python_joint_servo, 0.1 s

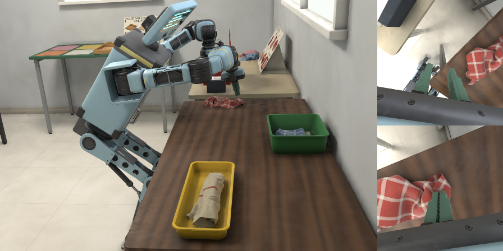R joints 132 6 -89 80 85 -89 -9, 572 33 64, 21 1 -98, 97 -12 21, 2. L joints 154 44 -96 120 115 -93 104, 421 173 150, 0 0 -100, 49 -87 0, 30. Torso joints 273. Base. Camera 614 -1947 645, -14 92 -35, 99 13 -6
right.servo_j([2.310, 0.106, -1.560, 1.403, 1.487, -1.547, -0.149])
right.gripper.move(0.002)
left.servo_j([2.693, 0.767, -1.672, 2.086, 2.007, -1.615, 1.819])
left.gripper.move(0.030)
torso.move(0.273)
base.move(0.000, 0.000, 0.000)

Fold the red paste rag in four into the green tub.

right.servo_j([2.314, 0.124, -1.532, 1.357, 1.526, -1.577, -0.089])
right.gripper.move(0.003)
left.servo_j([2.680, 0.700, -1.689, 2.066, 1.994, -1.575, 1.915])
